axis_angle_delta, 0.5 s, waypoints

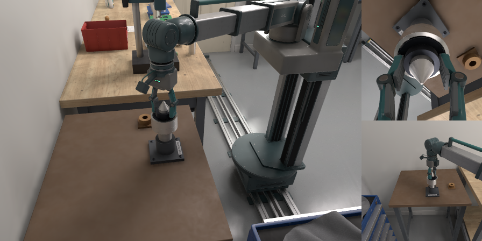R 700 553 171, 0 0 -100, 80 -60 0, 48. Camera 753 1239 628, -12 -80 -59, -99 15 0

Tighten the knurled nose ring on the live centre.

position: 0.0 0.0 0.0; rotation: 0.00 -0.01 -1.00 0.3; gripper: 5.8
